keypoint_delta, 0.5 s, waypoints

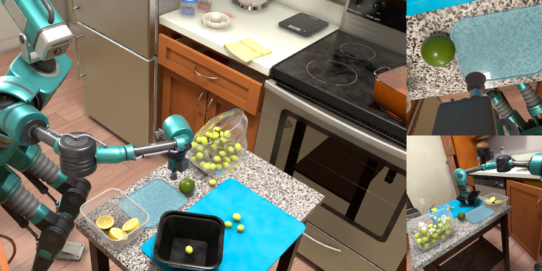R -10 960 1015, -1 100 0, -63 -1 -78, 40. Camera 1817, 5 61 79, 100 -8 0

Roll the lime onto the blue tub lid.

R533501526504499498500500502
